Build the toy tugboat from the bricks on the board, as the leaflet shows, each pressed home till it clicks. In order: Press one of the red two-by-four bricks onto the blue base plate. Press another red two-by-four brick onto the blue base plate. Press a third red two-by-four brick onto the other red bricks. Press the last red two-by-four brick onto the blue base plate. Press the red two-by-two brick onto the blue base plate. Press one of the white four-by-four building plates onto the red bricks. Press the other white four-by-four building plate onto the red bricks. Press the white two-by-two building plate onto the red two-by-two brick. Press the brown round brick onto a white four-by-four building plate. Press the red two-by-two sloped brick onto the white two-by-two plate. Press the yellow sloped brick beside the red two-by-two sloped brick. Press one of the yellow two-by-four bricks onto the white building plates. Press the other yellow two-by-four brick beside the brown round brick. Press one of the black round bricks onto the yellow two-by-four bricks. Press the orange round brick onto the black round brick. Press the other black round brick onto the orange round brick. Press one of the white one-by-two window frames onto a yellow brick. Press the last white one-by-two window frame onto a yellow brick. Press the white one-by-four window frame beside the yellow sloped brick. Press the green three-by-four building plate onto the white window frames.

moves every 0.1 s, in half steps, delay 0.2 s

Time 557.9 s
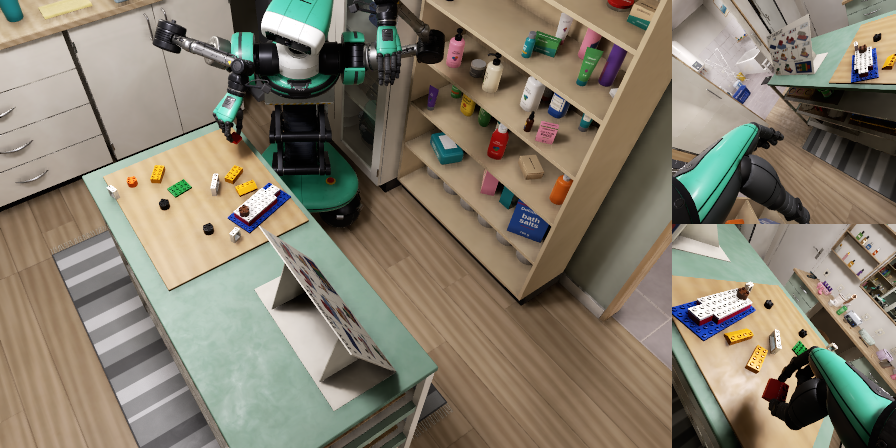C551 R419827605500600500449500414014t518526624i519566625m506545563r490542556l478542551e358785674 L539785637500600500493500600096t515512623i521394624m504394625r487393622l472396602e582798690

B503502500
B509505500
B516509500
R500506492502500499500 B522513500
B527517499
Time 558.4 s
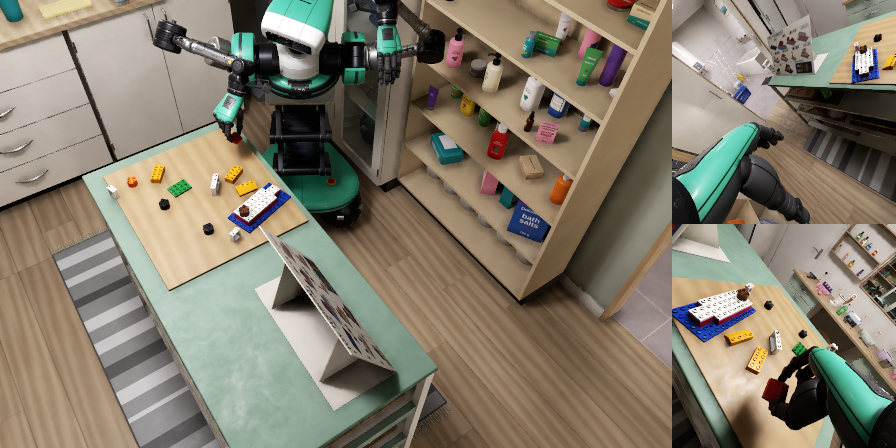C551 R420826604500600499449499414014t518526624i519566625m506545563r490542556l478542551e360785672 L539784636501600499493501600096t515512623i521394624m504394625r487393622l472396602e583798688

B531519499
B535520499
R498504494 B537521500
B537522500
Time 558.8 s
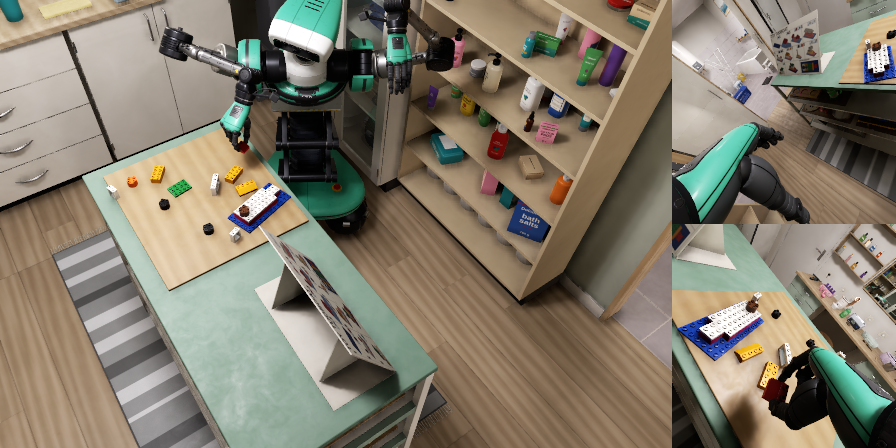C551 R428827593500600500449500414014t518526624i519566625m506545563r490542556l478542551e367785662 L547785625501600500493500600096t515512623i521394624m504394625r487393622l472396602e590798677

R499504496 B536521499
B534520499
B531519499
B527516499
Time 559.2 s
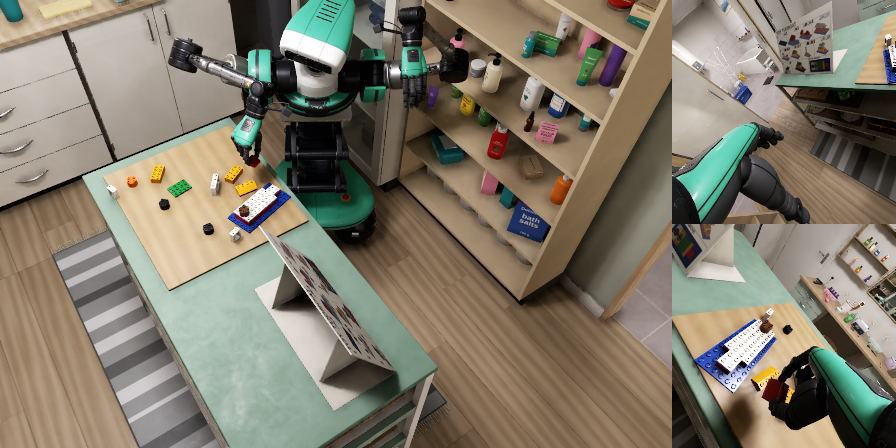C551 R438827577500600500449500414014t518526624i519566625m506545563r490542556l478542551e377785646 L558785609500600500493500600096t515512623i521394624m504394625r487393622l472396602e600798661

B522513500
B516509500
B509505500
hold
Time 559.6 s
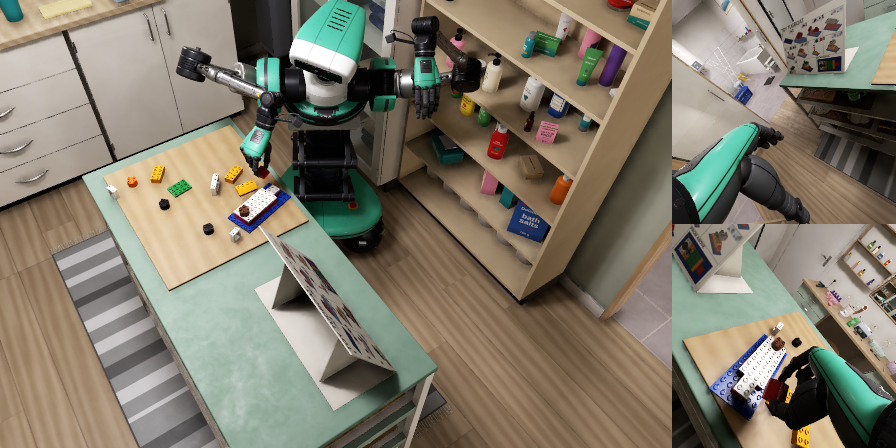C551 R446827566500600500449500414014t518526624i519566625m506545563r490542556l478542551e385785635 L565785597500600500493500600096t515512623i521394624m504394625r487393622l472396602e608798650

Rt505529489r499501499
hold
hold
hold
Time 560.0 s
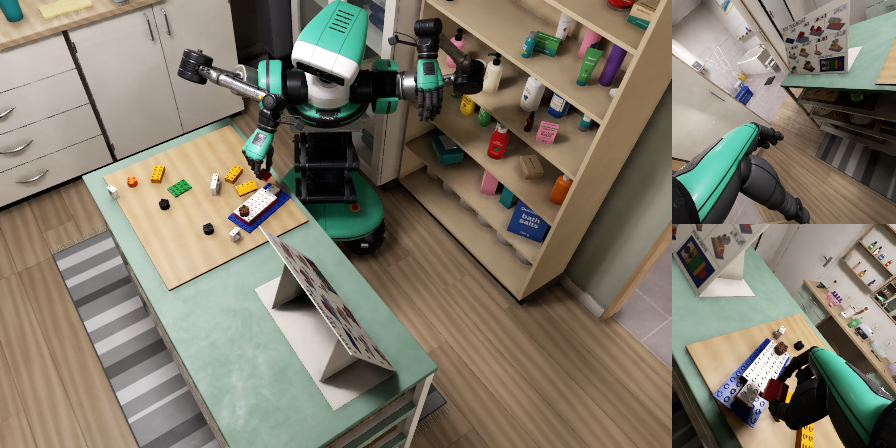C551 R447827564500600500449500414014t519526624i519566625m506545563r490542556l478542551e386785633 L566785596500600500493500600096t515512623i521394624m504394625r487393622l472396602e609798648

hold
hold
R501504498500472500500 L496502499
R507504494500442500500
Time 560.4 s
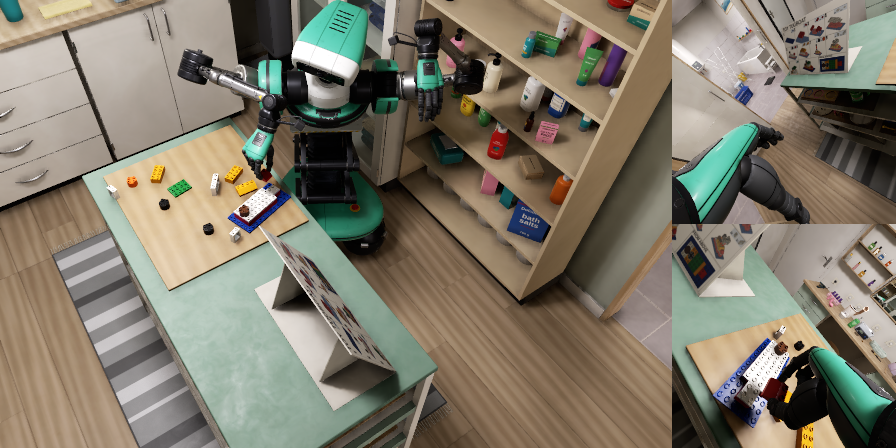C551 R447827564500600500449500414014t521526624i519566625m506545563r490543556l478542551e386785633 L567785595500600500493500600096t515512623i521394624m504394625r487393622l472396602e610798648

R509504493500430500500
R509502493500428500500t501529489
R511504495502426499500
R511504493501426498500
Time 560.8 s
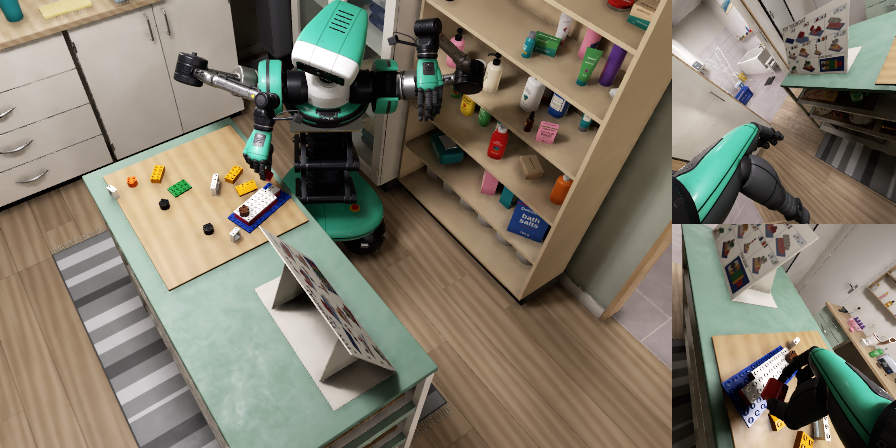C551 R449827563499600500480500402014t521526624i519566625m506545563r490543556l478542551e381791636 L566785596500600500493500600096t515512623i521394624m504394625r487393622l472396602e610798648

R511502493499428498500
R511502493499428498500e499514488
R511502493501428498500
R511506493502430499500
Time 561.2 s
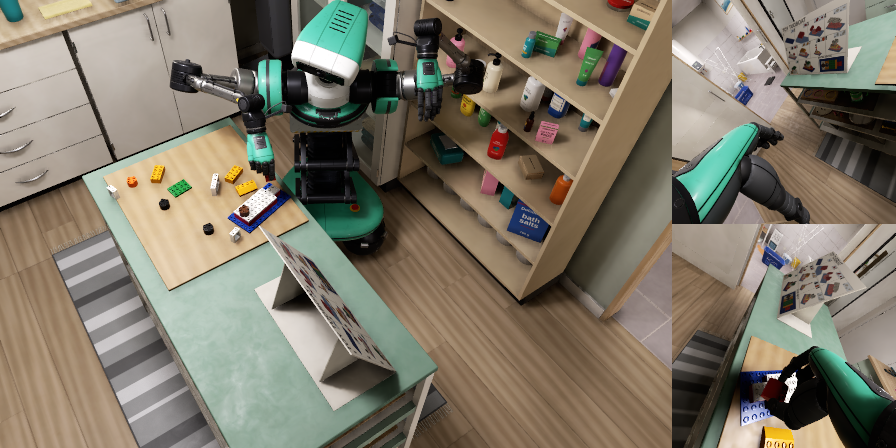C551 R451827563499600500534500406014t520526624i519566625m506545563r490543556l478542551e376799637 L566785596500600500493500600096t515512623i521394624m504394625r487393622l472396602e610798648

R509516493500446500500
R505526495499466498500
R499520496501484498500
hold
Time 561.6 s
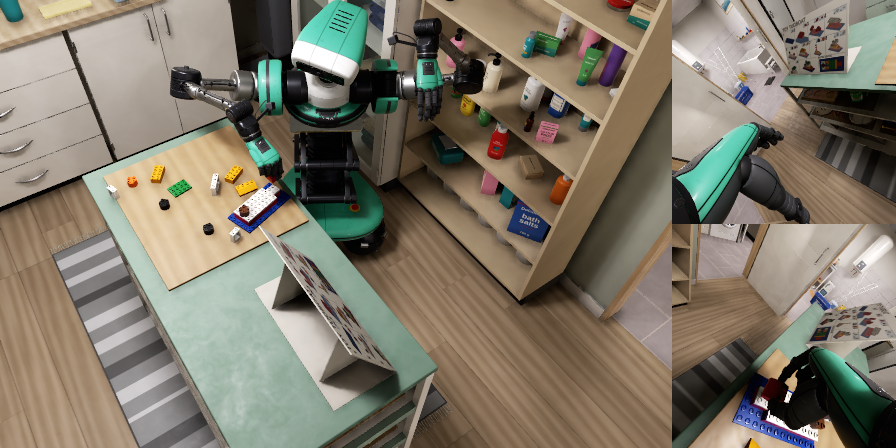C551 R454828562499600499574500433014t520526624i519566625m506545563r490543556l478542551e376802634 L566785596500600500493500600096t515512623i521394624m504394625r487393622l472396602e610798648

hold
R499504498500500500500t500529489
hold
hold
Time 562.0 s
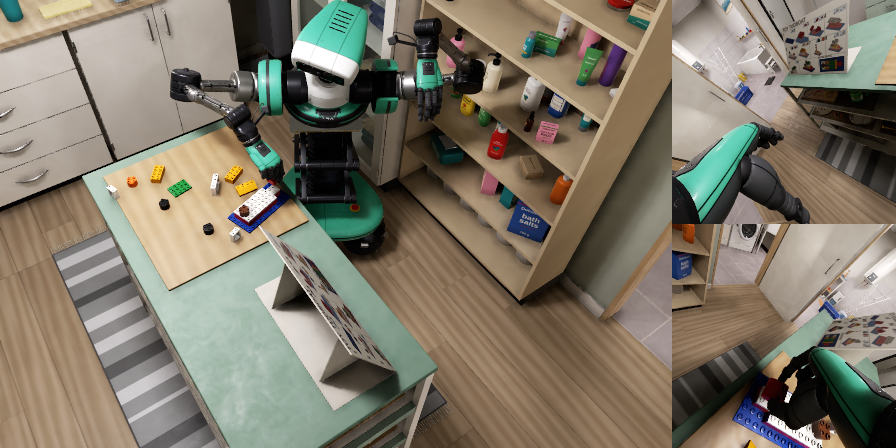C551 R454830562500600500579500438014t520526624i519566625m506545563r490543556l478542551e375804633 L566785596500600500493500600096t515512623i521394624m504394625r487393622l472396602e610798648

hold
R495506491497494505500
R492514486494490510500
R495524489496494507500
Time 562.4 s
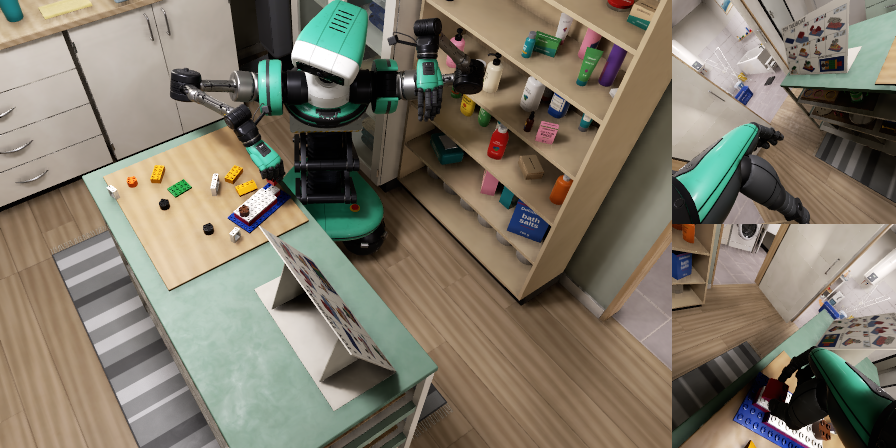C551 R454831562500600500579500438014t518526624i519566625m506545563r490543556l478542551e375804633 L566785596500600500493500600096t515512623i521394624m504394625r487393622l472396602e610798648

R496530493
R497528497
R497522497
R499516496
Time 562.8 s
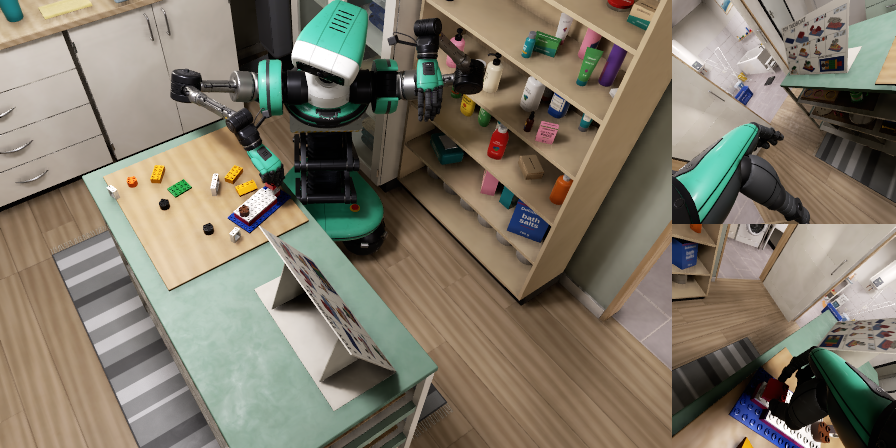C551 R453835560495600497581502442014t518526624i519566625m506545563r490543556l478542551e376804632 L566785595500600500493500600096t515512623i521394624m504394625r487393622l472396602e610798648

R499514498
hold
hold
hold
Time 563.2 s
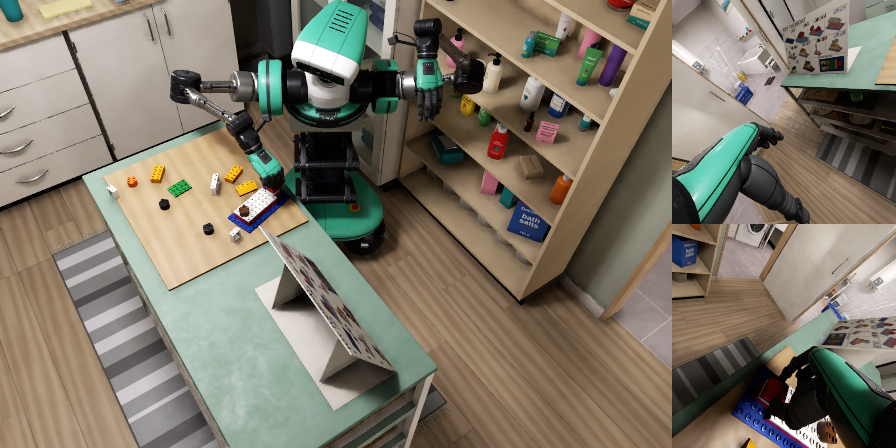C551 R453838560495600496581502442014t518526624i519566625m506545563r490543556l478542551e375805633 L566785596500600500493500600096t515512623i521394624m504394625r487393622l472396602e610798648

Rt503529489
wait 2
R498506494500504500500
R500506494500508500500
R499506498500508500500
hold
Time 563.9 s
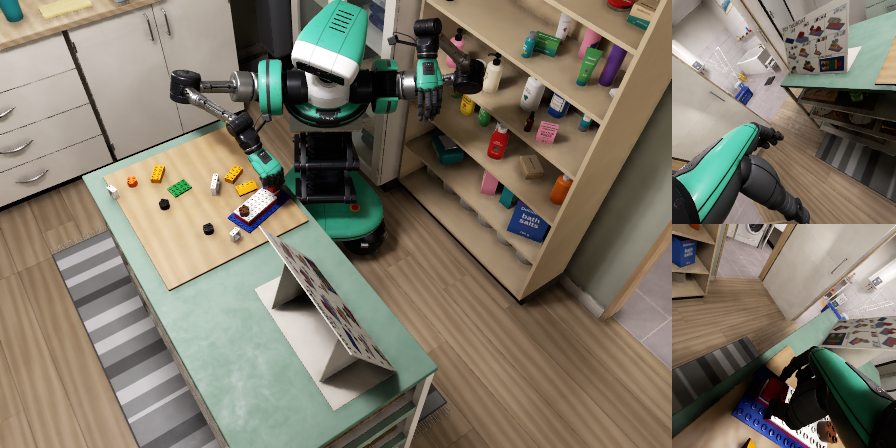C551 R453838560495600496581502441014t519526624i519566625m506545563r490543556l478542551e375805633 L566785596500600500493500600096t515512623i521394624m504394625r487393622l472396602e610798648

R496506499
R495508497
R496512495
R498518494
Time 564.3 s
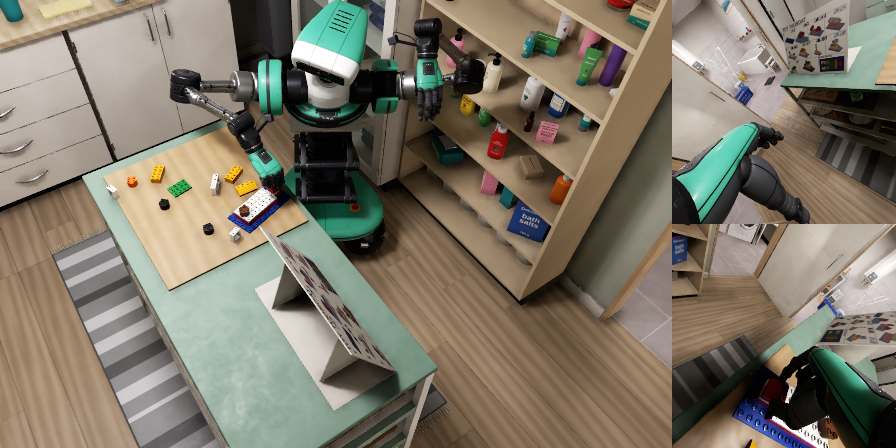C551 R453838560495600496578501438014t518526624i519566625m506545563r490543556l478542551e375805633 L566785596500600500493500600096t515512623i521394624m504394625r487393622l472396602e610798648

R498524494
R498526494
R496524495502500501500
L498502492
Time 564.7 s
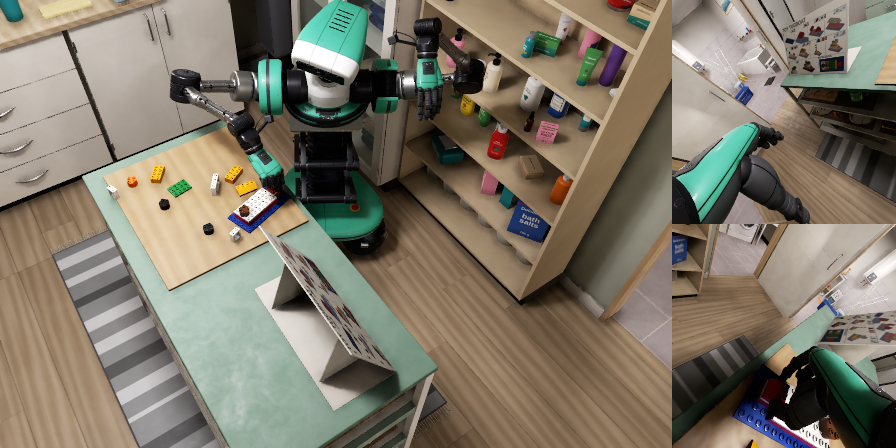C551 R453839560495600496578501438015t518526624i519565625m506545563r490543556l478542551e375805633 L566785596500600500493500600096t515512623i521394624m504394625r487393622l472396602e610798648

R496522495
Rt500531489i501473489
hold
hold
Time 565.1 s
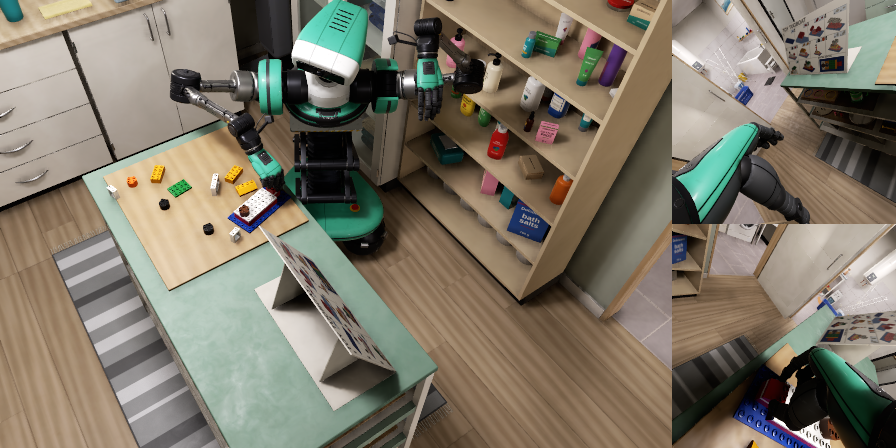C551 R453839560495600496578501438015t518525624i519565625m506545563r490543556l478542551e375805633 L567785596500600500493500600096t515512623i521394624m504394625r487393622l472396602e610798648

hold
hold
R494510493t501516496i502486496
R494502493t499500500i499500500
R496500493t500499500i500501500
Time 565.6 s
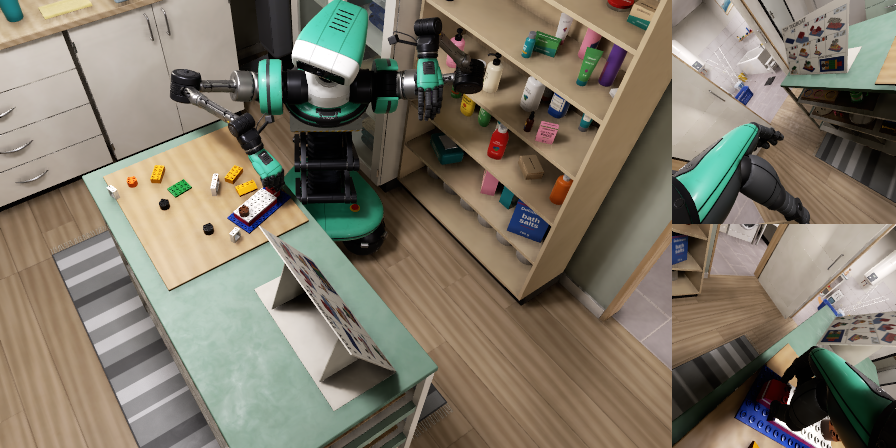C551 R454839560495600496579501438015t516525624i515565624m506545563r490543556l478542551e375805633 L567785596500600500493501600096t515512623i521394624m504394625r487393622l472396602e610798648

Rt500499500i500501500
R498498499t500499500i500501500
R498494499t500498500i500502500
R495474497t500491500i500509500m500499504r500499504l500499503
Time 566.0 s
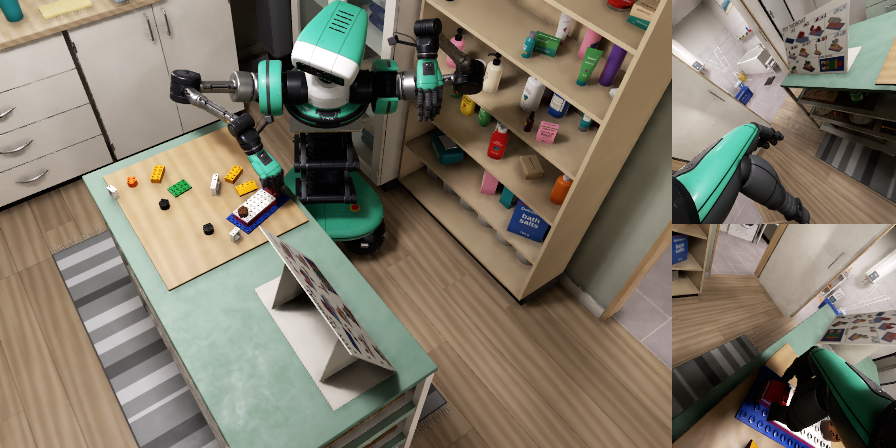C551 R453839560495600497578502438018t515523624i515568625m506545563r490543556l478542551e375805633 L566785595501600500493500600096t515512623i521394624m504394625r487393622l472396602e609798648

R491456498500504500500t500487500i500516500m500498507
R484460500500526500500t500484500i500519501m500498508r500498507l501498506e508474506
R480476501499552498500t500485500i500517501m500500506l500499503e504476514
R476490502499566496500i500510500m500501504r500501503l500500503e504476515
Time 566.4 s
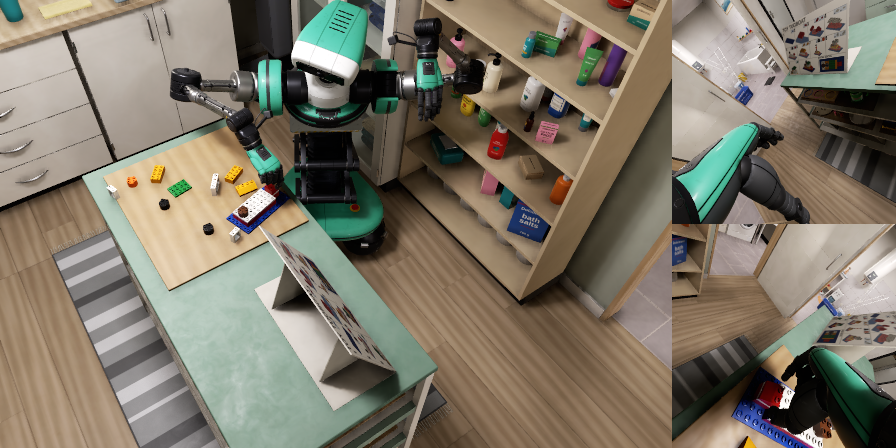C551 R453834560495600496578502438026t515518624i515573625m506544565r490542558l478541552e375803633 L566785595500600500493500600096t515512623i521394624m504394625r487393622l472396602e609798648

R474498503499570498500m500501503r500500502l500500502e508470512
R472504504499572498500r500500502e510468508
R472504505499570498500e515464502
R471504506499570498500r500500501l501500501
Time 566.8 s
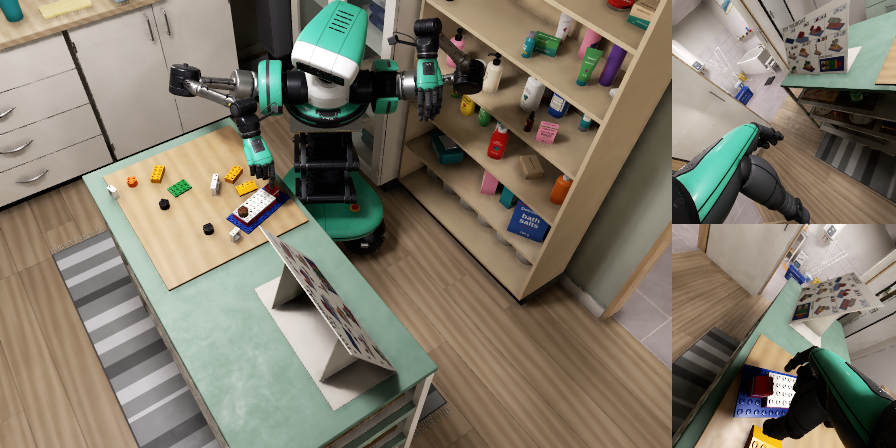C551 R448829562495600498543501410052t515501624i515593625m506544573r490542563l478540557e374802637 L566785596500600500493500600096t515512623i521394624m504394625r487393622l472396602e609798648

R470504504499570498500r500499501
R470506504499570498500
R471506506499572498500l500499501
R472504505500572500500
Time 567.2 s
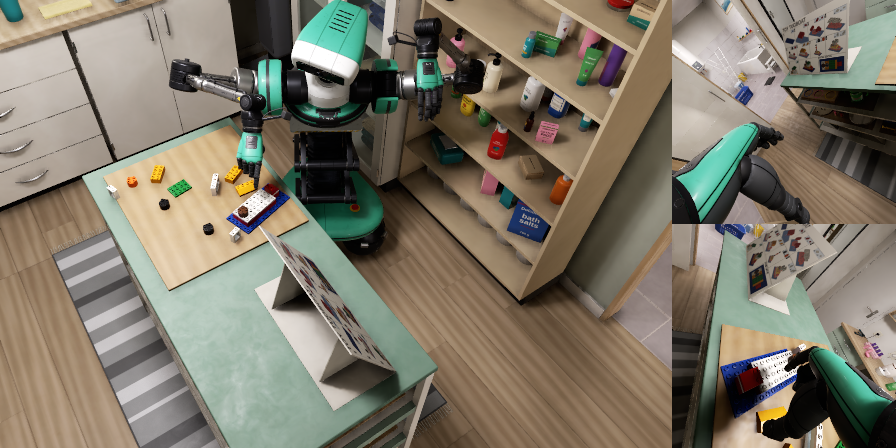C551 R442829563497600499491499400053t515500624i515593625m506544574r490541565l479540559e375798639 L566785596500600500493500600096t515512623i521394624m504394625r487393622l472396602e610798648

R472504505502570499500e544448480
R472508505501570498500e544456478
R472512504501566498500
R478520502500548500500
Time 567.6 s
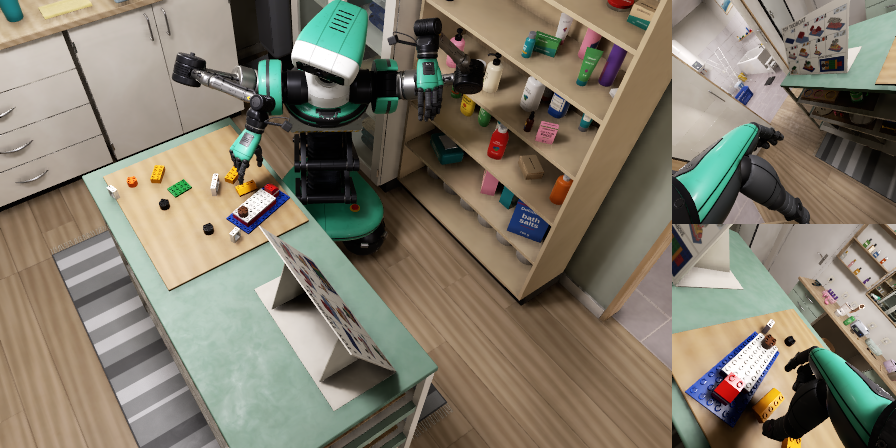C551 R436829565499600500442499419053t515500624i515593625m506544574r490540566l478539560e380791636 L566785596500600500493500600096t515512623i521394624m504394625r487393622l472396602e610798648

R488528501500528500500
R494522500502514499500
R495512497
R497506497
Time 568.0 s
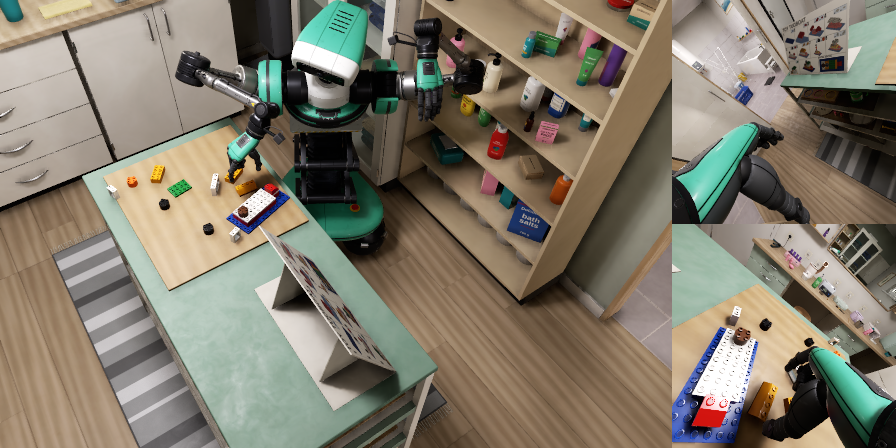C551 R432832567500600499416500445053t515500624i515593625m506544574r490540566l478539560e384788634 L566785596500600500493500600096t515512623i521394624m504394625r487393622l472396602e609798648

hold
hold
R498524499500498500500t500503500i500497500
R496544501t500509501i500491501m500500498r500500499l501501499
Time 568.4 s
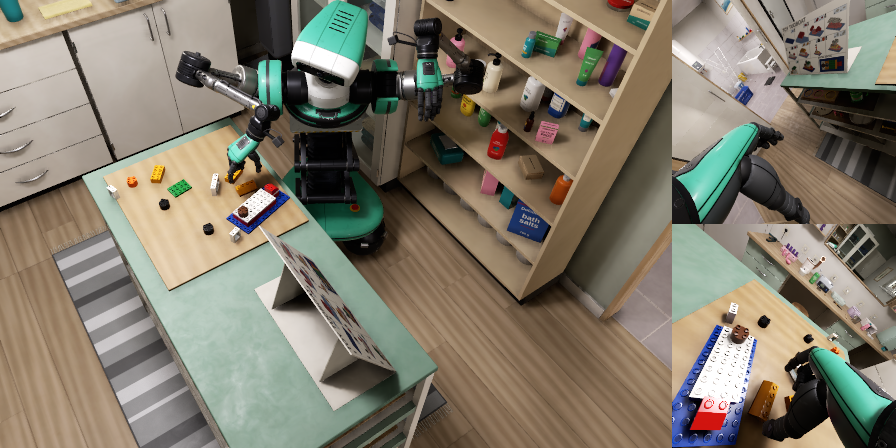C551 R432833567500600500415500447053t515500624i515593625m506544574r490540566l478539560e384788633 L566785596500600500493500600096t515512623i521394624m504394625r487393622l472396602e609798648

R496550499t500504500i500496500m499500500r500501500l501500500
R495546497t500499500i500501500m500500501
R497542497m500500501r500500501
R498536499i500503500
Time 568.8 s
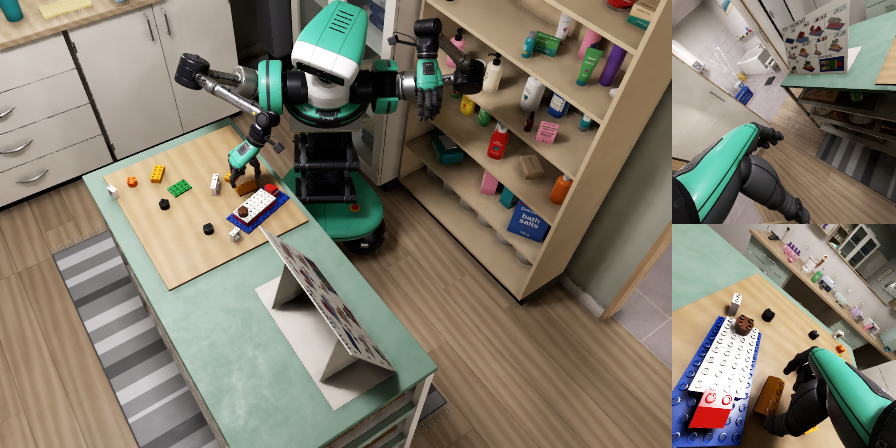C551 R432841567500600500416500446045t515506625i515587626m506544573r490540566l479539559e383790633 L566785595500600500493500600096t515512623i521394624m504394625r487393622l472396602e609798648

R499522498
hold
R497504497
hold
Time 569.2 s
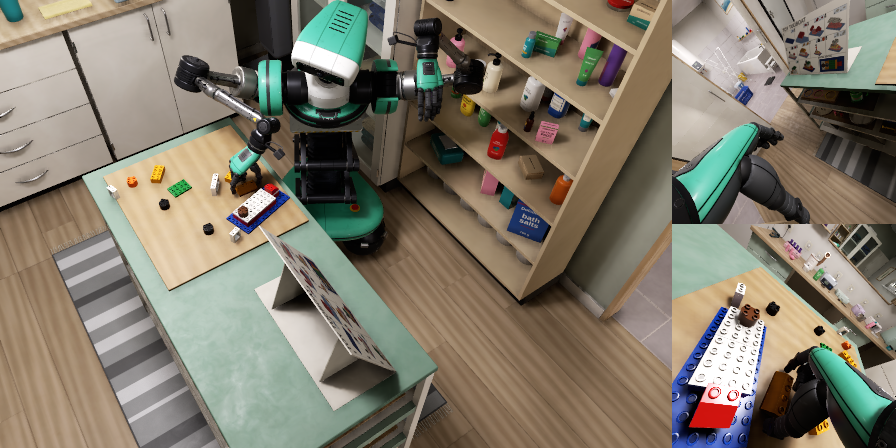C551 R432847567500600500416500446050t515503625i515591626m506544574r490540566l479539560e383791632 L566785595500600500493500600096t515512623i521394624m504394625r487393622l472396602e609798648

Rt500502500i500498500
Rt500504500i500496500
hold
Rt500504500i500496500
Rt500504500i500496500
Ri500496500
Rt500503500i500496500
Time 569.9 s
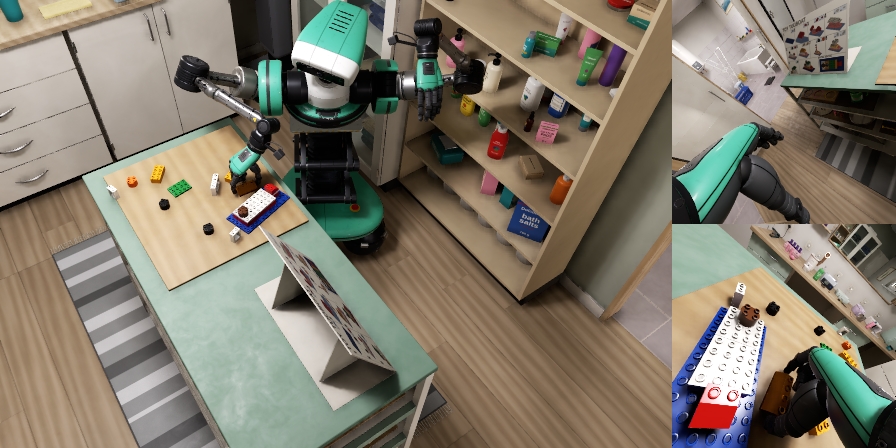C551 R432847567500600500416500446043t515507625i515586626m506544574r490540566l479539560e383791632 L566785595500600500493500600096t515512623i521394624m504394625r487393622l472396602e609798648

Rt500505500i500495500r500500499
Rt501518498i502483498m500500497r500500497l500500498
Rt502530495i503471495l500500497
Rt502533494i503468494m500500497r500500497l501500497
Rt502535493i503466492m500500497r500500497l501501497
Rm500500497r500500497
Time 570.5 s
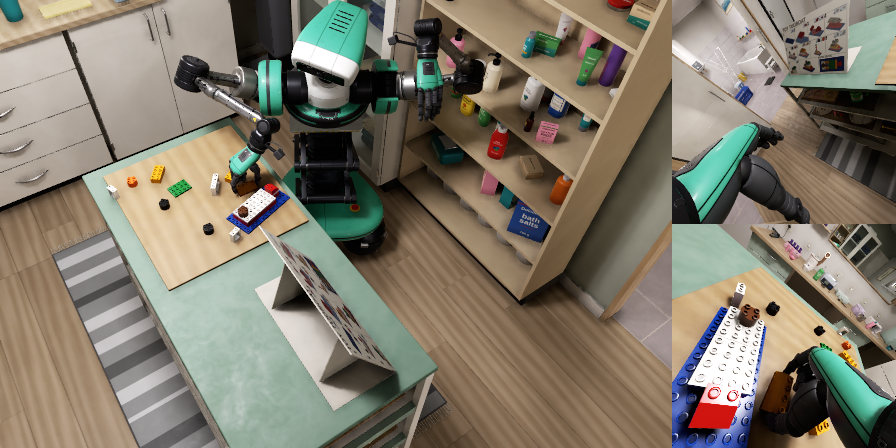C551 R432847567500600500416500446038t515510624i515583625m506544572r490540564l479539558e383791632 L566785595500600500493500600096t515512623i521394624m504394625r487393622l472396602e609798648

Ri504466492m500500497r500500497l500500498
Rm500500497r500500497l500500498
hold
Rm500500497r500501497l500501498
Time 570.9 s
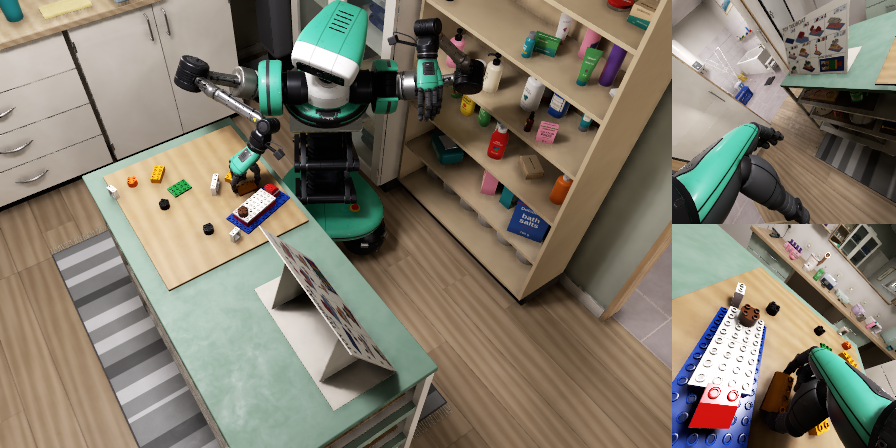C551 R432847567500600500416500446038t515511625i515583625m506544568r490540561l479540555e383791632 L566785595500600500493500600096t515512623i521394624m504394625r487393622l472396602e609798648

R499498496
R499474496m500500497l500501498
R499448496e518472503
R503432495500498500500m500501498r500501499l500501499e522468504
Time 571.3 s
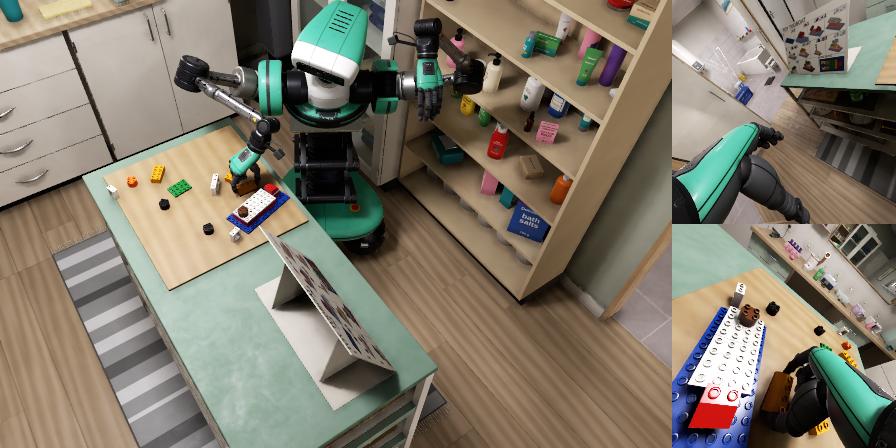C551 R432847567500600500416500446038t514511625i515583625m506544565r490541558l479540552e383791632 L566785595500600500493500600096t515512623i521394624m504394625r487393622l472396602e609798648

R507432494500494500500
R508450490500470500500
R511472487502446499500t504534492r499502499
R512488484502434499500
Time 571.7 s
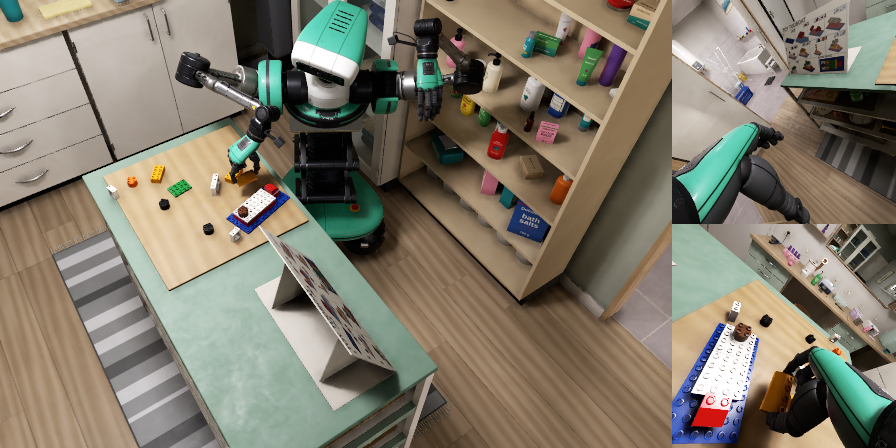C551 R433833567500600500417500445038t514511625i515583625m506545563r490541556l478541551e384788633 L566785596500600500493500600096t515512623i521394624m504394625r487393622l472396602e609798648

R516496483500430500500
R518500483499430498500
R518500483499430498500
R518500481499430498500
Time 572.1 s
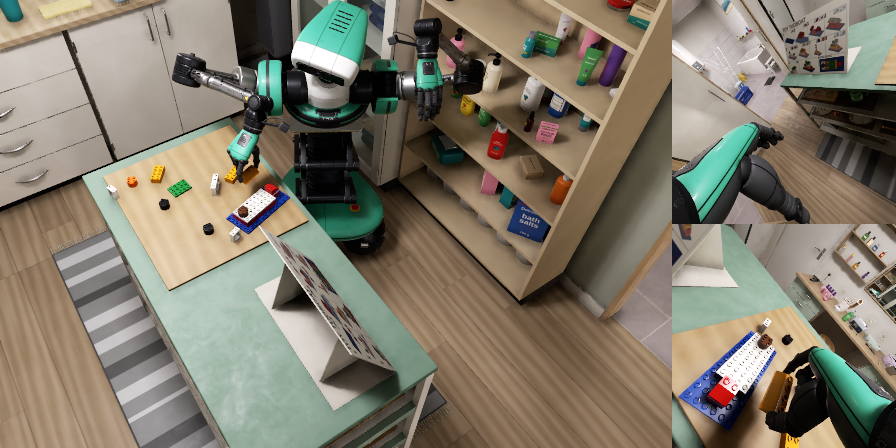C551 R436828564499600501450500413038t516511624i515583625m506545563r490543556l478542551e379793637 L566785596500600500493500600096t515512623i521394624m504394625r487393622l472396602e609798648

R518502481499432498500
R519502480501432498500e498510492
R520502482501430498500e503506487
R520502482501430498500e508498483
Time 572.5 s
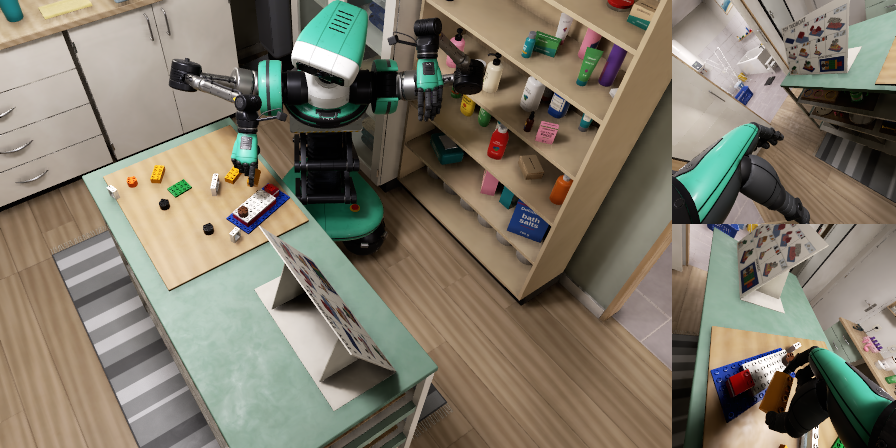C551 R440828561499600500500500400038t516511624i515583625m506545563r490543556l478542551e375799639 L566785596500600500493500600096t515512623i521394624m504394625r487393622l472396602e609798648

R520500482501430498500e513494478
R519502480501430498500
R518506481499434498500
R515516486499450498500
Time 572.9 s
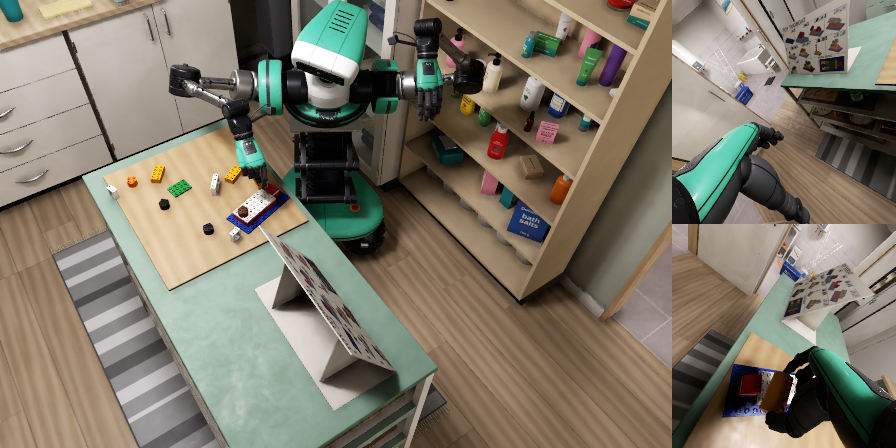C551 R445827558499600501550501413038t516511624i515583625m506545563r490543556l478542551e374802636 L566785596500600500493500600096t515512623i521394624m504394625r487393622l472396602e610798648

R508524490499470498500
R502518493500486500500
hold
hold
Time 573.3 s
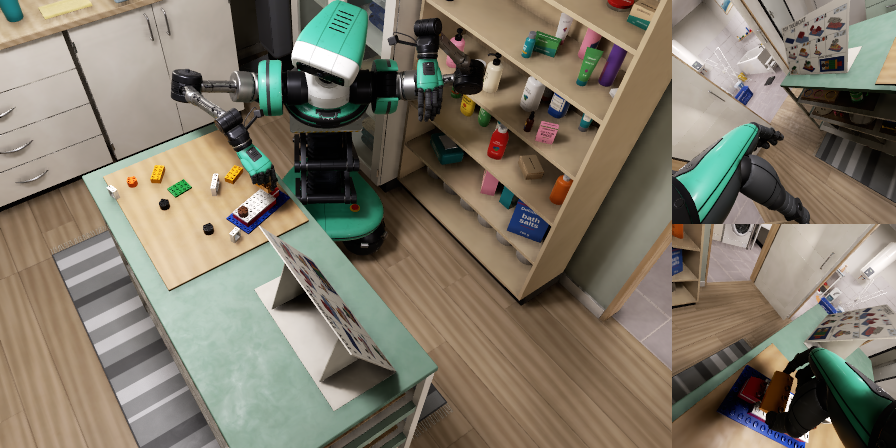C551 R448829555500600500578500437038t516511624i515583625m506545563r490543556l478542551e377803631 L566785595500600500493500600096t515512623i521394624m504394625r487393622l472396602e609798648

hold
hold
R494520493501500502500
R493536489501500504500
R496538493
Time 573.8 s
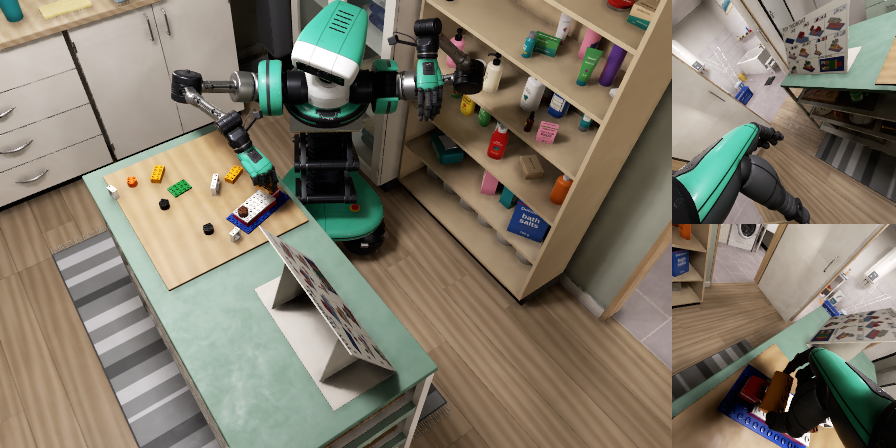C551 R448830555500600500579501439038t516511624i515583625m506545563r490543556l478542551e377803631 L566785595500600500493500600096t515512623i521394624m504394625r487393622l472396602e609798648

R499530498501500502500
R499524498
R499518498
hold
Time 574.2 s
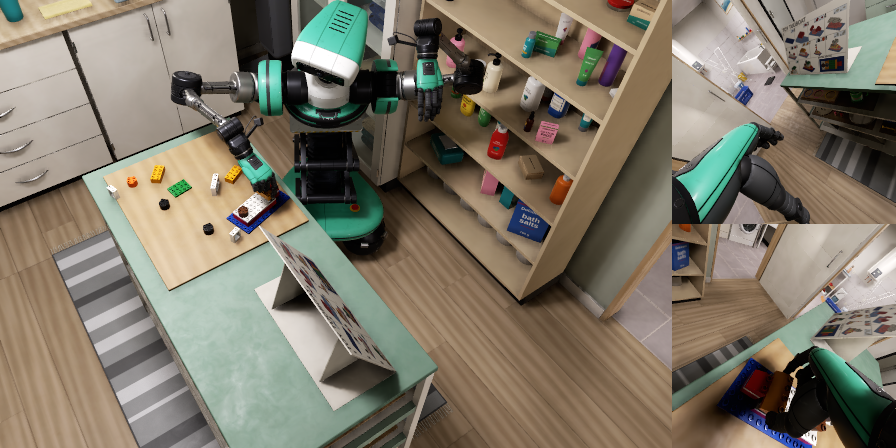C551 R448837554497600501579503439038t516511624i515583625m506545563r490543556l478542551e376805631 L566785595500600500493500600096t515512623i521394624m504394625r487393622l472396602e609798648

hold
R497508497
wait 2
R500506494
hold
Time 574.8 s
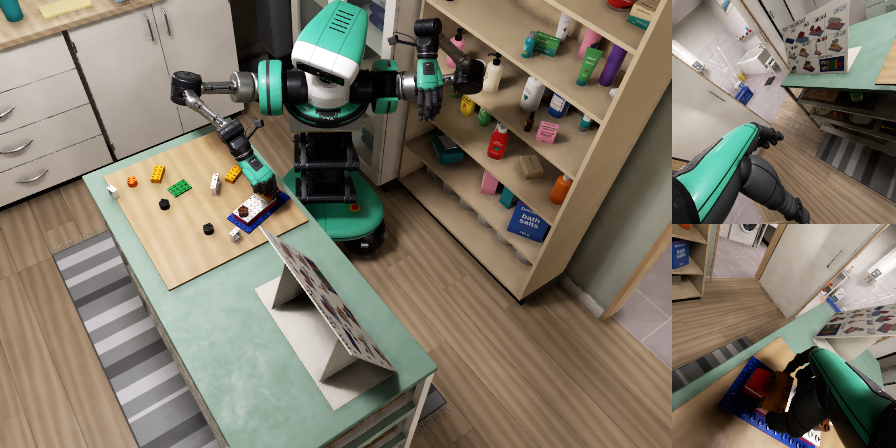C551 R448838554497600500579502439038t516511624i515583625m506545563r490543556l478542551e376805631 L566785596500600500493500600096t515512623i521394624m504394625r487393622l472396602e609798648

R501506496
R499506498
R498506499
R495508497
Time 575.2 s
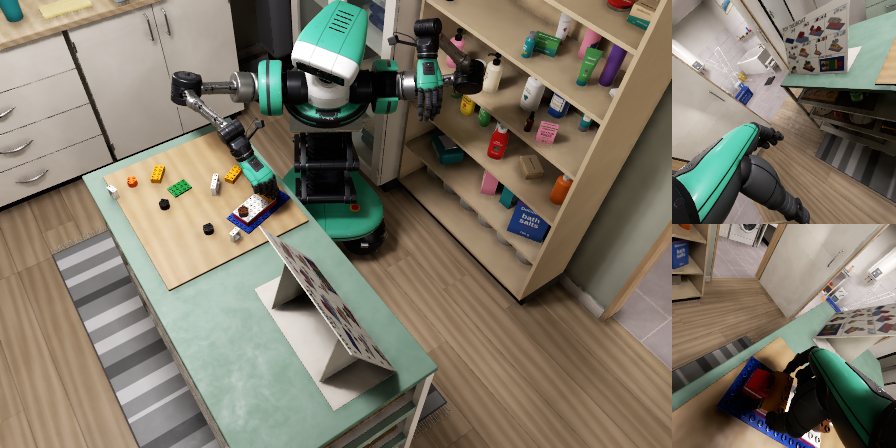C551 R448838554497600501579503439038t516511624i515583625m506545563r490543556l478542551e376805631 L566785595500600500493500600096t515512623i521394624m504394625r487393622l472396602e609798648

R496512495
R498520494
R496524495
R496528495
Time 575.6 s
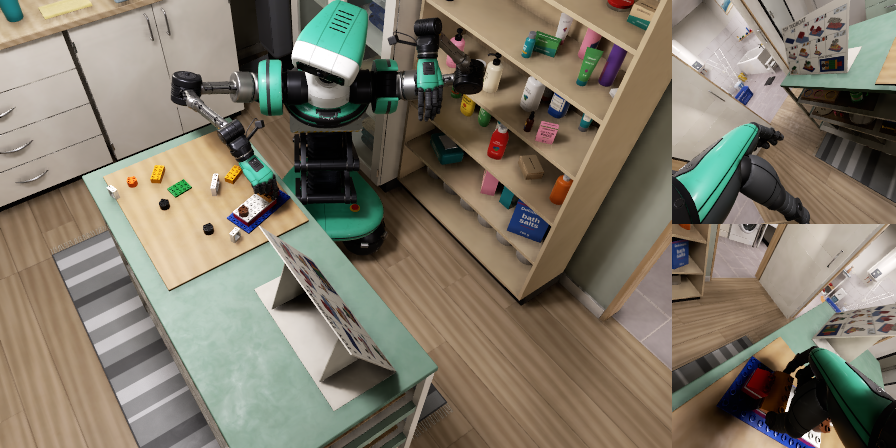C551 R448839554498600500579502439038t516510624i515582625m506545563r490543556l478542551e376805631 L566785596500600500493500600096t515512623i521394624m504394625r487393622l472396602e609798648

R497528497
R499528498
hold
R498524499
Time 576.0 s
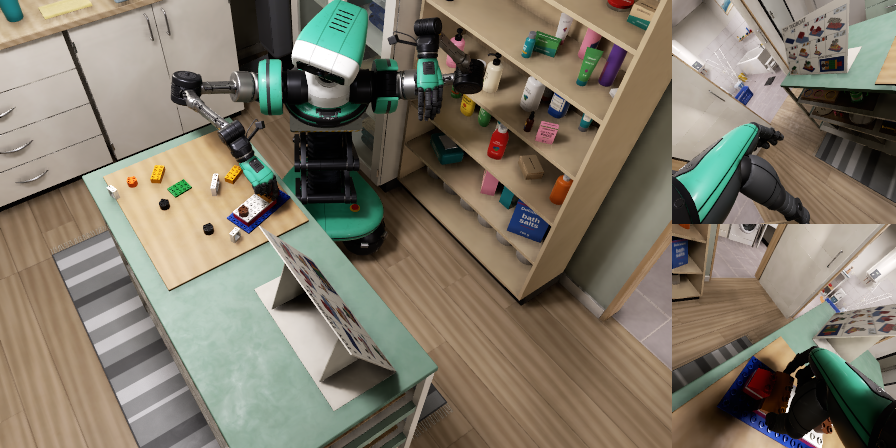C551 R448839554498600500579502439038t515510624i515582625m506545563r490543556l478542551e376806631 L567785596500600500493500600096t515512623i521394624m504394625r487393622l472396602e610798648

hold
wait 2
R497512497t501518498i502483498
R497504497t500499500i500499500
R498502499i500501500
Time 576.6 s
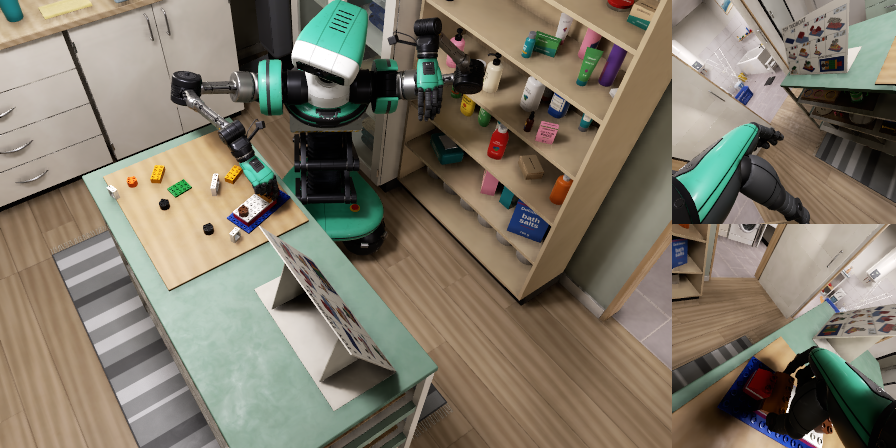C551 R448839554497600500579502438038t515510624i514582625m506545563r490543556l478542551e376806631 L566785596500600500493500600096t515512623i521394624m504394625r487393622l472396602e609798648

R498502499t500499500i500501500
R498500501t500499500i500501500
R499496502t500498500i500502500
Rt500494500i500507500m500499504r500498504l500499503
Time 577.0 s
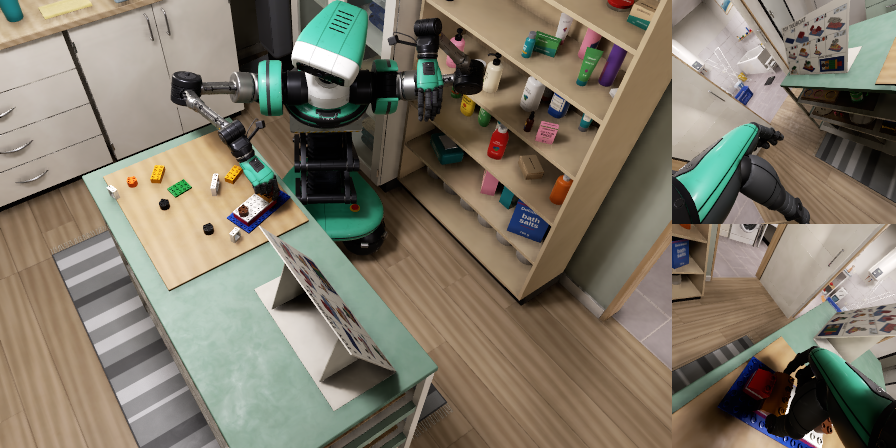C551 R448839555497600501579503439042t515507624i514584625m506545563r490543556l478542551e376805631 L566785596500600500493500600096t515512623i521394624m504394625r487393622l472396602e609798648

Rt500496500i501506500m500499506r500499504
R497504497t500498500i501503500m500500506r500498507l501498506
Rt500501500m500500506
Rt500504500i500495500m500500506r500499506l501499505
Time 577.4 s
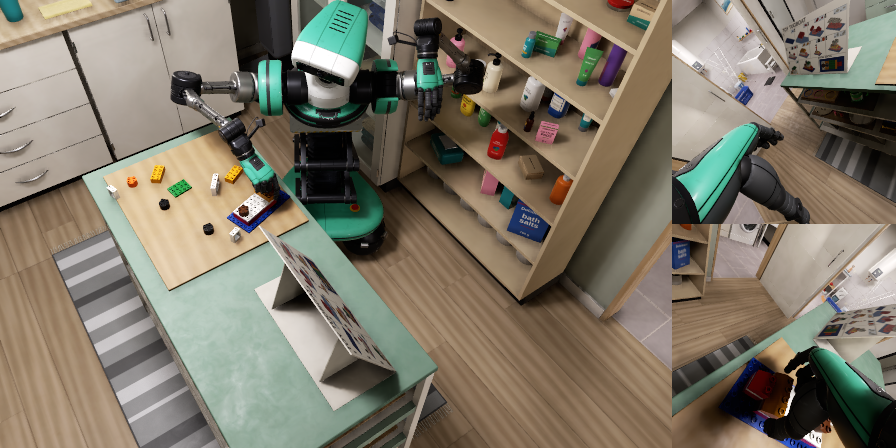C551 R448838555497600501579503439049t515503624i515590625m506544567r490542559l478541554e376805631 L566785596500600500493500600096t515512623i521394624m504394625r487393622l472396602e609798648

Rt500510500i500490500
Rt500504501i500497501
Rt501510500i501491500m500499500r500500499l500500499
Rt502521498i502479498m500500497r500500497l500500498
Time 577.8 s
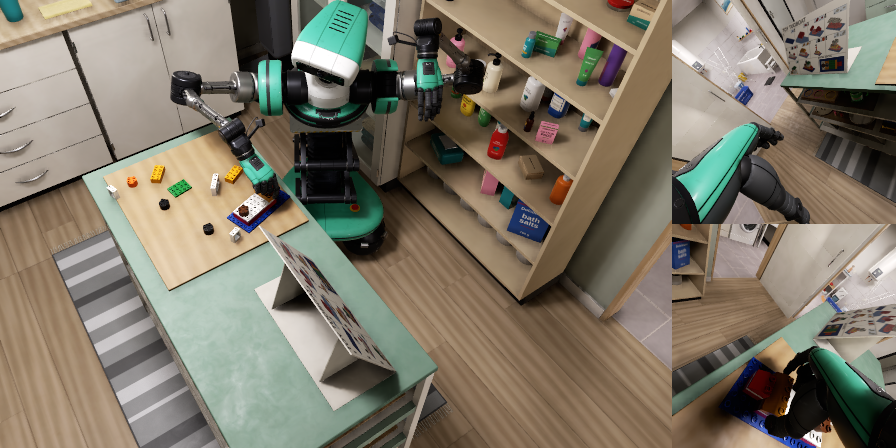C551 R448838555497600501579503439041t515508624i515584625m506544574r490540566l479539559e376805631 L566785596500600500493500600096t515512623i521394624m504394625r487393622l472396602e609798648

Rt502533494i503468494l501500497
Rt502533494i503467493m500500497r500500497
Rt502534493i503466492m500500497r500500497l501501497
Rm500500497
